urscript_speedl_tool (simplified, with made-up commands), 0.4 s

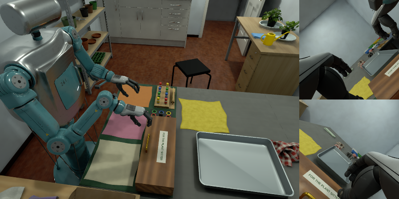R -27 677 602, 34 94 -5, 93 -34 -12, 32, tips 15 24 125, 21 70 125, 4 70 125. L -100 668 824, 55 82 -15, -79 57 22, 63, tips 15 -8 125, 21 -86 126, 4 -86 125. Base. Camera 927, 0 66 75, 100 0 0

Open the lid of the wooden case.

right: speedl(in_tool([0.001, -0.025, 0.075, 0.00, 0.00, 0.00]), a=5)
right: rq_move(171)
right: set_thumb([0.000, 0.000, 0.000])
right: set_index([0.000, 0.000, 0.000])
right: set_middle([0.000, 0.000, 0.000])
left: speedl(in_tool([0.001, 0.042, 0.065, 0.00, 0.00, 0.00]), a=5)
left: rq_move(85)
left: set_thumb([0.000, 0.000, 0.000])
left: set_index([0.000, 0.000, 0.000])
left: set_middle([0.000, 0.000, 0.000])
set_base([0.000, 0.000, 0.000])
